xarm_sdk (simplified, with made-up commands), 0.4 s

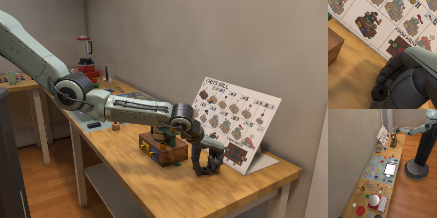R -20 -717 800, -1 0 -100, 43 -90 0, 38, tips 19 28 149, 31 86 150, 8 85 150, -13 48 80. Base. Camera -849 -451 1327, 94 -13 -33, -14 -99 0
arm.set_servo_cartesian([-19.7, -716.6, 800.4, 179.9, 0.5, 25.3])
arm.set_gripper_position(284)
arm.move_thumb(19.2, 27.8, 148.7)
arm.move_index(30.7, 85.5, 149.8)
arm.move_middle(8.0, 85.2, 150.0)
arm.move_ring(-13.4, 48.2, 79.7)
base.move(0.0, 0.0, 0.0)

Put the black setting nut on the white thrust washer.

arm.set_servo_cartesian([-19.7, -716.5, 800.4, 179.9, 0.5, 25.3])
arm.set_gripper_position(183)
arm.move_thumb(19.2, 34.4, 148.7)
arm.move_index(30.6, 77.7, 149.8)
arm.move_middle(8.0, 77.2, 150.0)
arm.move_ring(-13.4, 48.2, 79.8)
